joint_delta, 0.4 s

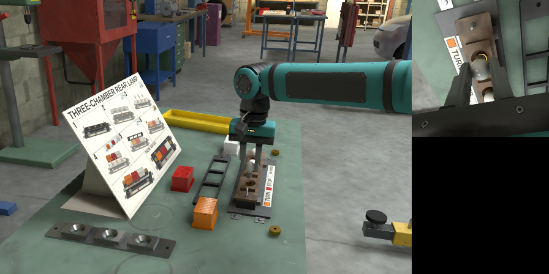R joints 59 -9 109 0 80 55, 324 -432 107, -1 0 -100, 92 -40 -1, 24. Camera 604 386 546, -18 -90 -39, -98 18 3

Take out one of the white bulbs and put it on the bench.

R400450550502497600494
